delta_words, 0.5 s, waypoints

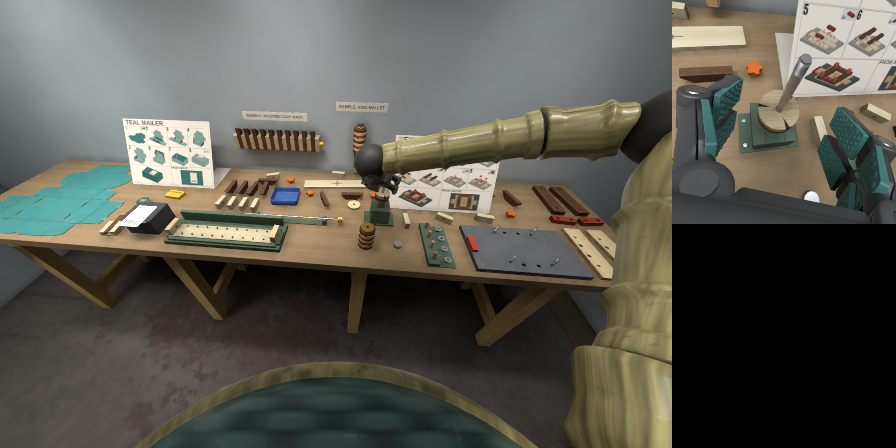R 160 454 672, 31 71 64, 90 0 -43, 82. Base. Camera 656, 0 70 72, 100 0 0

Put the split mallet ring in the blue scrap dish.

R right 12 down 30 away 26 close 10 B500500500
